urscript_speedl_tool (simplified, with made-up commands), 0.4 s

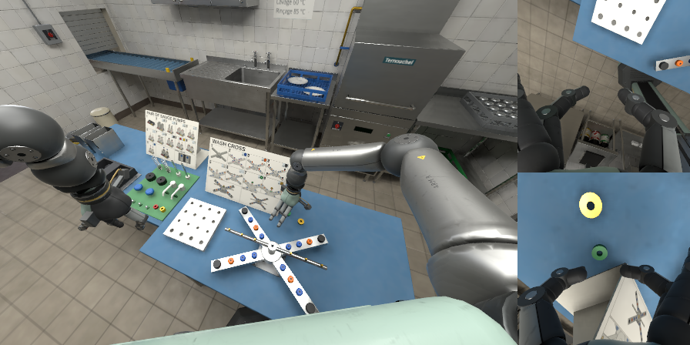R 143 721 432, -1 100 -1, -69 -1 -72, 40, tips 0 -30 129, 23 103 129, 0 28 130, -23 102 129. L -355 444 217, -9 100 1, 99 9 -6, 38, tips 0 29 145, 23 -102 129, 0 -27 146, -23 -102 130. Base. Head -7 47. Camera 778, 0 73 68, 100 0 0

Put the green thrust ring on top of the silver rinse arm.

right: speedl(in_tool([-0.009, -0.020, 0.024, 0.03, 0.01, 0.06]), a=5)
right: rq_move(174)
right: set_thumb([0.000, 0.000, 0.000])
right: set_index([0.000, 0.000, 0.000])
right: set_middle([0.000, 0.000, 0.000])
right: set_ring([0.000, 0.000, 0.000])
left: speedl(in_tool([0.000, 0.000, 0.000, 0.00, 0.00, 0.00]), a=5)
left: rq_move(178)
left: set_thumb([0.000, 0.000, 0.000])
left: set_index([0.000, 0.000, 0.000])
left: set_middle([0.000, 0.000, 0.000])
left: set_ring([0.000, 0.000, 0.000])
set_base([0.000, 0.000, 0.000])
set_head([0.00, 0.00])
